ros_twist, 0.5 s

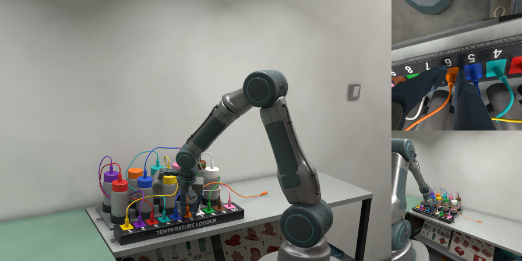R 510 57 60, 22 -16 -96, 68 73 4, 22. Base. Camera -544 979 691, 72 -66 -22, -67 -74 3

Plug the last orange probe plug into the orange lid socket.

twist: {linear: {x: -0.040, y: -0.022, z: 0.189}, angular: {x: 0.23, y: 0.27, z: 0.44}}
gripper: {position: 0.039}
cmd_vel: {linear: {x: 0.000, y: 0.000}, angular: {z: 0.000}}
